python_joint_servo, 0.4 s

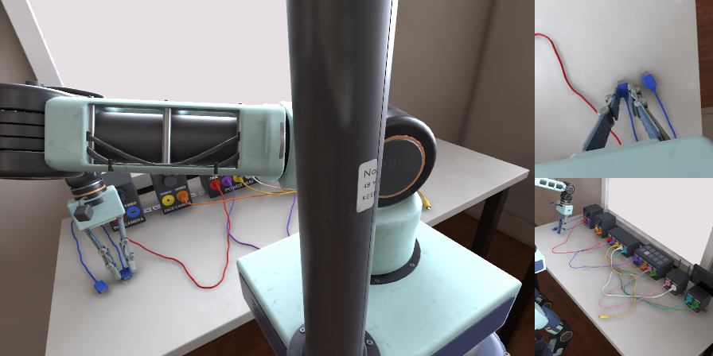R joints -73 77 -63 81 70 81 173, 417 344 803, -26 -3 -96, -11 99 0, 19. Torso joints 366. Base. Camera -217 245 1303, 79 -36 -50, -46 -88 -10
arm.servo_j([-1.266, 1.351, -1.101, 1.416, 1.219, 1.421, 3.015])
arm.gripper.move(0.019)
torso.move(0.366)
base.move(0.000, 0.000, 0.000)

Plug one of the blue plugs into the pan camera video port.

arm.servo_j([-1.268, 1.338, -1.104, 1.424, 1.213, 1.424, 3.013])
arm.gripper.move(0.000)
